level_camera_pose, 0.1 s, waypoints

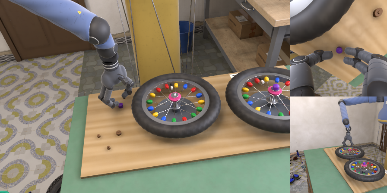R -194 739 806, 0 100 0, -75 0 -66, 29, tips 0 -27 159, 15 25 161, -15 25 160. Camera 789, -8 67 74, 99 11 0
R452685452500600500425500434029t500500500i500500500m500500500

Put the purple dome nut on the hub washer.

R452685452500600500425500434030t500499500m500501500
